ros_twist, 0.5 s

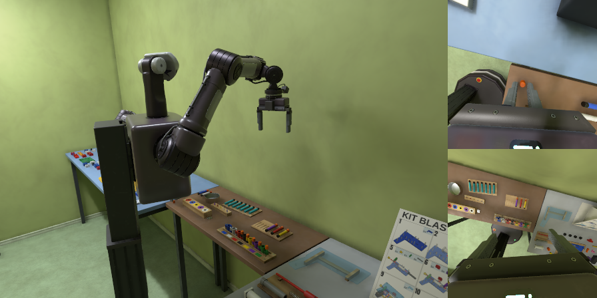R 503 0 487, 0 0 -100, 57 -82 0, 110. L 170 567 28, 0 0 -100, 90 43 0, 20. Base. Camera -94 -1100 741, 32 91 -26, 94 -34 -5

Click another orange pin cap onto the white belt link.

right_twist: {linear: {x: 0.000, y: 0.000, z: 0.000}, angular: {x: 0.00, y: 0.00, z: 0.00}}
right_gripper: {position: 0.110}
left_twist: {linear: {x: -0.001, y: 0.000, z: -0.022}, angular: {x: 0.00, y: 0.00, z: 0.00}}
left_gripper: {position: 0.000}
cmd_vel: {linear: {x: 0.000, y: 0.000}, angular: {z: 0.000}}
